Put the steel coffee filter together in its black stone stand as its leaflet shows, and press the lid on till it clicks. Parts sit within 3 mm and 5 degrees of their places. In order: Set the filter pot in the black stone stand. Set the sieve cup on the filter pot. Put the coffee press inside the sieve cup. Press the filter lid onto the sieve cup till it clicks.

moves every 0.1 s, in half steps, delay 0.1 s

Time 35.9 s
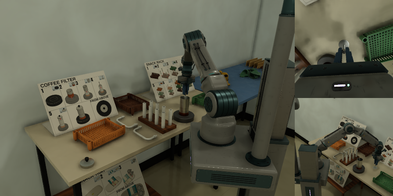C522 R562646641500600501588500548011e556545564

R490410429
R490414427
R488418424
R487420420
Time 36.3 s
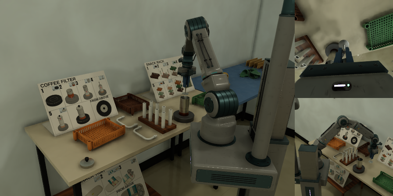C522 R559628626500600501588500548011e556528548

R486432416
R486448412
R488478415
R490506427
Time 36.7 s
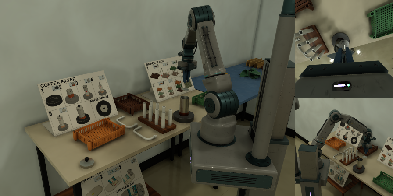C522 R557618609500600501588500548011e558517532

R491526450
R495532474
R499526492
R500514500
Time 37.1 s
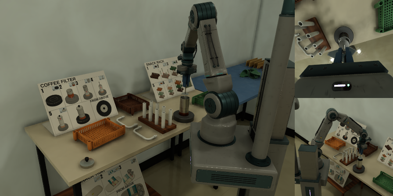C522 R556623602500600500588500547011e557515529

R500504500
hold
hold
R501512502
R499528503
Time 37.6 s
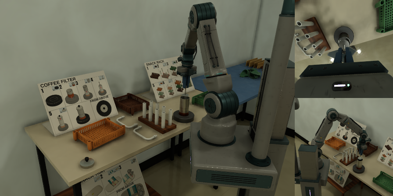C522 R556624602500600500588500547011e557516530

R498544501
R498550501
R500554500
R500554500
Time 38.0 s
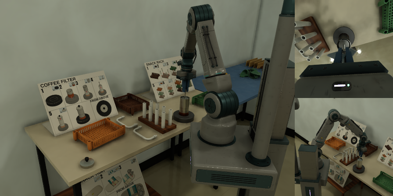C522 R555633603500600500588500547011e555519535

R500550500
R500542500
R500530500
R499520498
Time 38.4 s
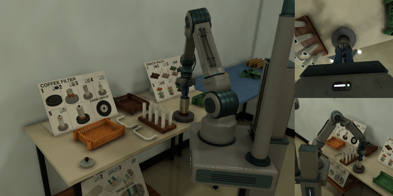C522 R555642603500600500588500547011e554523540

hold
R500502500
hold
hold
R500500500500500500510
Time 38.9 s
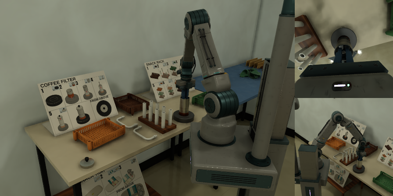C522 R555644603500600500588500548011e554523541

R500500500500500500508
hold
hold
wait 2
R500472500
